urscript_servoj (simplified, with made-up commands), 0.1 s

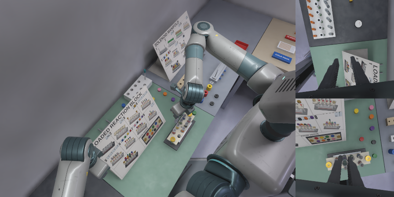R joints 90 13 -91 139 -99 96 -45, 371 -17 212, 18 -3 -98, -15 -99 0, 16. L joints 135 80 -120 129 -75 96 -30, 406 428 322, 0 -1 -100, 98 19 0, 36. Torso joints 809. Base. Camera 153 405 1095, 38 -37 -85, -71 -70 -1
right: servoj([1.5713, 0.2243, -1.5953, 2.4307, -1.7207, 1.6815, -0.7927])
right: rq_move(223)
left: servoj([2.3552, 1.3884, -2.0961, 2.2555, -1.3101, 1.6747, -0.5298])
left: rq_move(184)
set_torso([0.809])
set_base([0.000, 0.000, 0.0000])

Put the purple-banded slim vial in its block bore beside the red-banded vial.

right: servoj([1.5639, 0.0662, -1.5883, 2.4746, -1.6909, 1.7055, -0.6261])
right: rq_move(255)
left: servoj([2.3555, 1.3873, -2.0957, 2.2563, -1.3094, 1.6737, -0.5284])
